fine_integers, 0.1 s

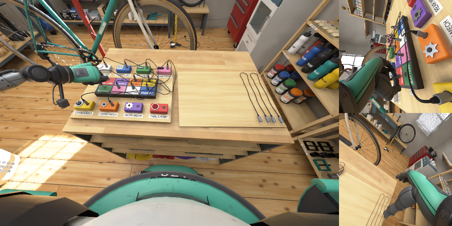R 572 -300 426, 0 0 -100, 100 0 0, 96, tips 15 -12 123, 21 106 124, 4 106 125, -13 107 122, -28 104 102. L 515 360 77, 55 18 -82, -42 91 -8, 0, tips 19 -35 106, 19 -56 108, 6 -45 63, -10 -43 56, -22 -42 51. Base. Head 3 53. Camera 122 4 468, 51 3 -86, 5 -100 -1
57212,-30044,42585,22192,22218,-22,9600,1495,-1203,12306,2111,10564,12424,395,10633,12532,-1255,10668,12163,-2815,10436,10223,51504,36001,7675,-5703,24651,761,33,1880,-3527,10628,1915,-5645,10809,645,-4475,6276,-985,-4274,5575,-2215,-4227,5056,0,0,0,508,9198

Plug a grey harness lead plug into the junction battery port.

57241,-30060,42579,22196,22221,-29,9600,1492,-1201,12307,2112,10562,12425,393,10631,12533,-1256,10666,12164,-2816,10434,10224,52227,35940,6937,-5709,24649,768,0,1980,-4027,10428,2001,-5034,10478,644,-4451,6344,-1001,-4218,5609,-2184,-4228,5053,-9,5,2,514,9191
